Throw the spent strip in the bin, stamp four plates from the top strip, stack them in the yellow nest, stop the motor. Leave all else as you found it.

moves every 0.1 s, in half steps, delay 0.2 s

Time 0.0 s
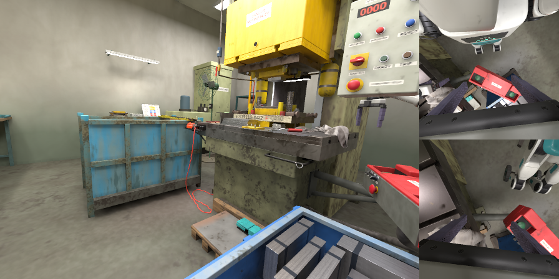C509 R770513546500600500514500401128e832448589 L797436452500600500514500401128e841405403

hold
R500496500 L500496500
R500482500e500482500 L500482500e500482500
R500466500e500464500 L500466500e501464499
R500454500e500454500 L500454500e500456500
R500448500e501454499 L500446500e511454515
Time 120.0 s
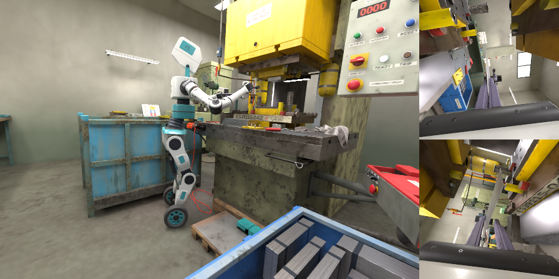C509 R570457643501506600509599494030e510491548 L558458684546502411501400498002e461468779

R509504465483516472494 L528502480497480497500
R510504464484516474500 L538502474497472497500
R513504467483514472500 L544502468497470497500
R517506468482512474500 L544502468496470496500
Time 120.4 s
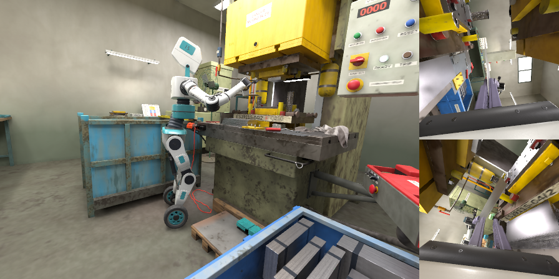C509 R571458635515516598527594480023e505487540 L561458682554502416501400498002e462466779

R519508470480512475496 L546502467496470496500
R523508471479512473500 L547502469496468496500e556446461
R527508473477510475497 L546500470499470496500e561462451
R531508475476508476500 L547504471499470496500e562480447
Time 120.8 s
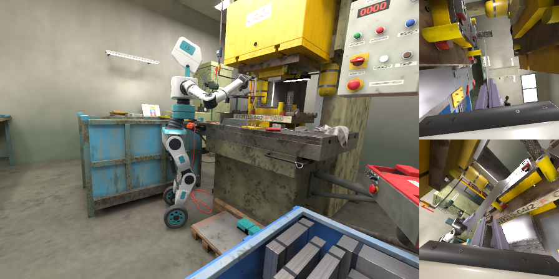C509 R575460628529525592542583464019e500483534 L572461677574502433502400499002e470452776

R534508478473506476497 L550504474497470494500e564492440
R536514481474504477500 L551510476497468494500
R541514482473504479497 L554508479499468493500
R542512484473504479500 L555508480500468494500
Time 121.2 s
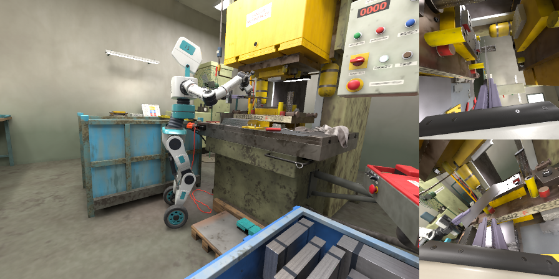C509 R582462622540535585554566447013e501479533 L582463671589502454502400500002e483443763

R542510487473504479500 L556508482499468496500
R543512485470502479500 L556508482499468493500
R545512484470502479497 L556510482500470492500e542526406
R545510484471504480500 L558512483500470494500e534522403
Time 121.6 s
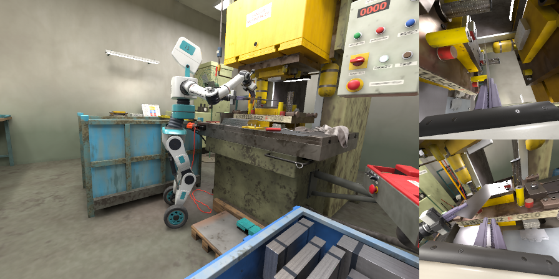C509 R591465619548544575562544435009e505477535 L595467667598503480503400500002e496444745

R543510485473504479495 L550508487500472494500
R542510487473502479500 L536504489502478493500
R536508486475502482500 L523500493502486493500
R528504489481502488500 L511496498
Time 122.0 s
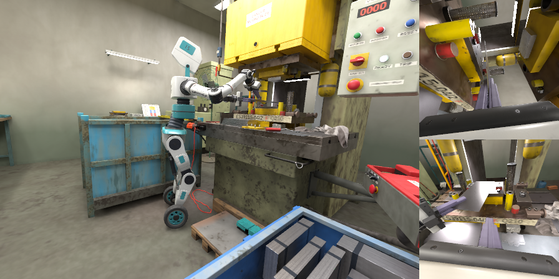C509 R601468616557552564565518427000e510475539 L607471663600503504503400501002e504449724

R517504492486502491500
hold
R500500500
hold
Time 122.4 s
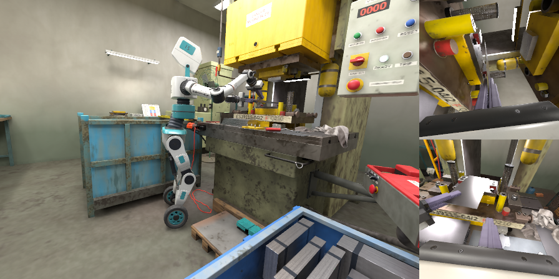C509 R608469613563555555566500425000e513474541 L610472662599502510502400501002e505452717

hold
hold
hold
L499492501
